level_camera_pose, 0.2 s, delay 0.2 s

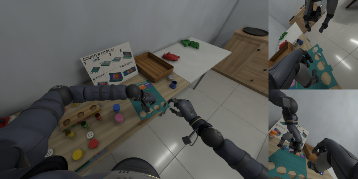R 206 492 302, -33 70 63, -24 -71 66, 17, tips 15 25 124, 15 69 125, 6 44 75, -10 40 66, -21 39 60. L 90 563 338, 0 100 0, -87 0 -50, 12, tips 17 -28 106, 18 -67 107, 6 -43 75, -10 -40 66, -21 -39 59. Base. Camera 657, 0 76 65, 100 0 0
R552623325467570563476429566017t500500500i500500500m500500500r500500500l500500500 L523641335500600500413500450012t500500500i500500500m500500500r500500500l500500500 B500500500

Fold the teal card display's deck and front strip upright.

R545629329470572563469430565016t499499500r500500501l500500501 L522656337500600500413500450013t501500499
